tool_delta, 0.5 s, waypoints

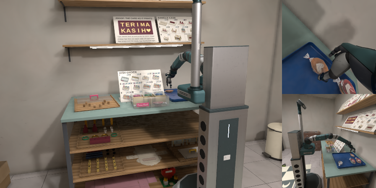R 288 391 2110, 3 100 4, -24 -3 97, 51, tips 16 1 124, 16 92 125, 6 43 74. Base. Camera 466, -1 22 98, 100 3 0

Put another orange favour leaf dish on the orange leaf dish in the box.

R509500507496478469499t500500500i500500500m500500498 B500500500
